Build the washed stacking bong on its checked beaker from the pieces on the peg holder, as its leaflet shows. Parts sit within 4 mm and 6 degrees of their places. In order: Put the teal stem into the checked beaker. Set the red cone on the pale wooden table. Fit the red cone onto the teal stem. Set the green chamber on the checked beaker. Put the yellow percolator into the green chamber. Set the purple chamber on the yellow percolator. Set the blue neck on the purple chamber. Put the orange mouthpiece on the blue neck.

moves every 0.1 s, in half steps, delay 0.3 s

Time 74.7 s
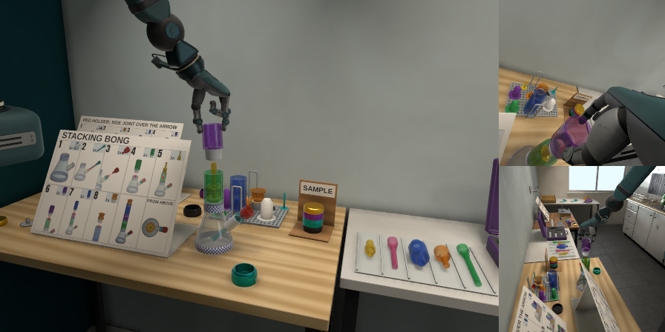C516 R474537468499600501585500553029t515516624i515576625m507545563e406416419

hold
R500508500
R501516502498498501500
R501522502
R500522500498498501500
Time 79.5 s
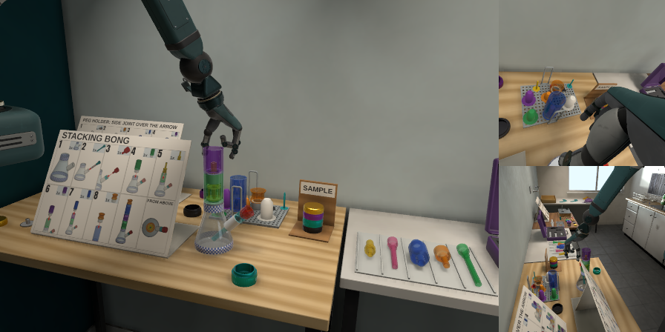C516 R479560491475597507590521538040t515509625i515584625m507543574e425434439

R531552561522502481500
R520544541518502486500
R511534521511500491500
R504518509
R501508502
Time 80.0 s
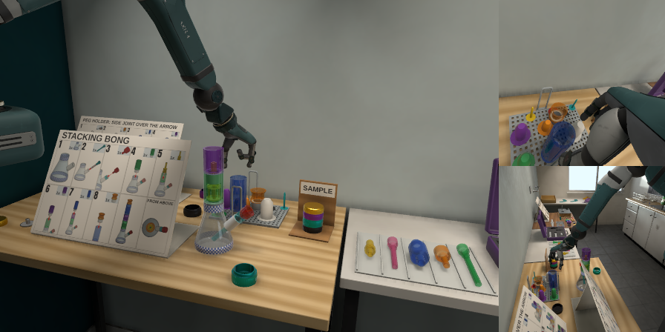C516 R489573509488596524593503537040t515509625i515584625m507543574e432450449

hold
hold
R498518501
R497536503
R498544505
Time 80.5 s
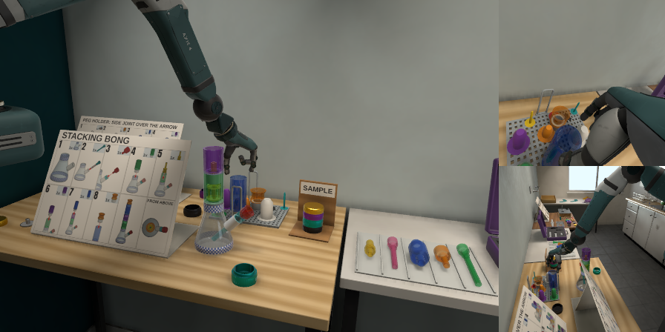C516 R489576510490596526593500537040t515509625i515584625m507543574e433452450

R500536504500498500500
R499522503
hold
hold
hold
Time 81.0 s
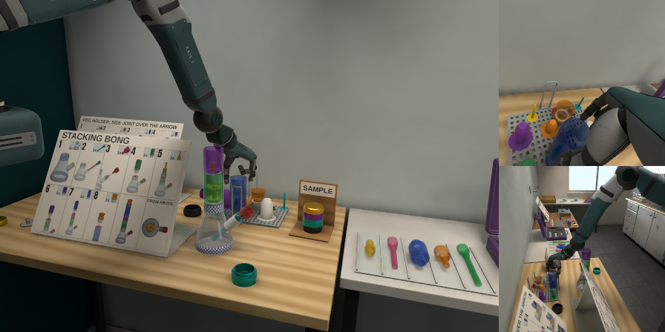C516 R489584511489596525592500538040t515509625i515584625m507543574e435458453

Rt500504500i501495500
hold
Rt500504500i500495500
Rt500504500i500495500
Ri500495500
Rt500503500i500495500
Rt500500499i500499500
